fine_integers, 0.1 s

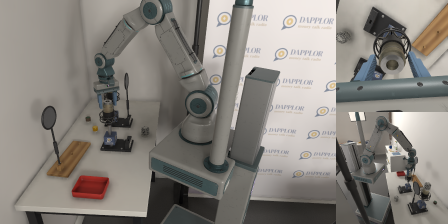R 529 41 248, 0 0 -100, 43 90 0, 62. Base. Camera -245 837 786, 42 -78 -47, -87 -50 4
52920,4068,24798,6986,30615,72,6180,0,0,0

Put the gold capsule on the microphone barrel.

52962,3984,27488,6986,30614,74,6180,2,0,1
